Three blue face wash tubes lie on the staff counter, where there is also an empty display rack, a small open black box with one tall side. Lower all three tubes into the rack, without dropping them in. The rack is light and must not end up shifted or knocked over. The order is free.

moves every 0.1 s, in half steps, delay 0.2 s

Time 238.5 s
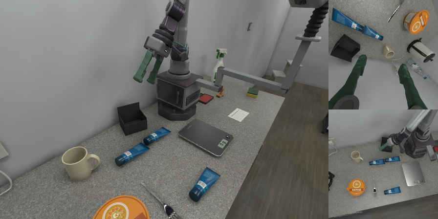C533 R487552379460588473460457419080

R506522509493528479500
R506522509493530479500
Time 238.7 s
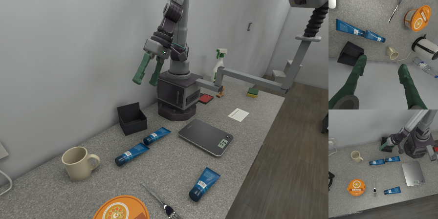C533 R487554380464590476448459425080

R506524509495530480500
R506524509495530480500
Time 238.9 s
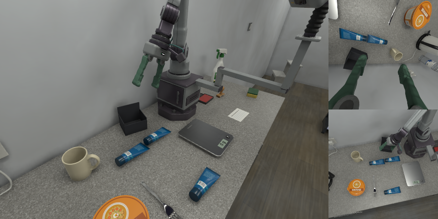C533 R488557381469592477436462433080

R506524509495530480500
R506524509497530480500
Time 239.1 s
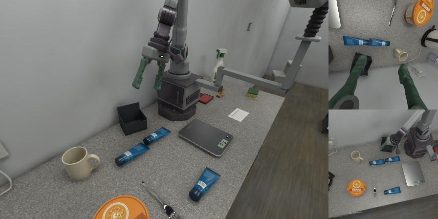C533 R489560382474594478426466441080

R507526507497530480500
R508528509496532482500
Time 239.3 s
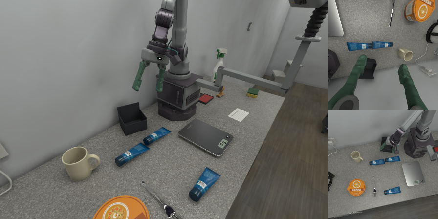C533 R489562383479596480418471451080

R508528509496532482500
R507528507497532483500
